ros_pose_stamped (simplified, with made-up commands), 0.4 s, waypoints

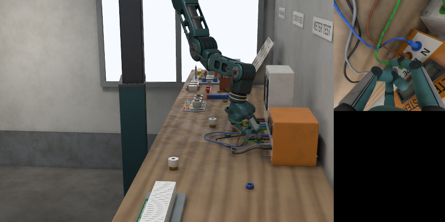R 315 -427 905, 47 -9 -88, 86 -17 48, 19, tips 0 29 105, 11 6 149, -10 6 150. Base. Camera -57 -1872 1398, 4 97 -25, 100 -5 -2
pose: {position: {x: 0.3148, y: -0.4270, z: 0.9047}, orientation: {x: 0.747, y: 0.617, z: 0.158, w: 0.190}}
gripper: {position: 0.0189}
thumb: {thumb_x: 0.0000, thumb_y: 0.0288, thumb_z: 0.1053}
index: {index_x: 0.0106, index_y: 0.0061, index_z: 0.1491}
middle: {middle_x: -0.0105, middle_y: 0.0061, middle_z: 0.1496}
base: {forward: 0.0000, left: 0.0000, turn_left: 0.000}

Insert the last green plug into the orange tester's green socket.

pose: {position: {x: 0.3236, y: -0.4287, z: 0.9049}, orientation: {x: 0.747, y: 0.617, z: 0.158, w: 0.191}}
gripper: {position: 0.0156}
thumb: {thumb_x: 0.0000, thumb_y: 0.0287, thumb_z: 0.1054}
index: {index_x: -0.0085, index_y: -0.0049, index_z: 0.1357}
middle: {middle_x: 0.0082, middle_y: -0.0048, middle_z: 0.1363}
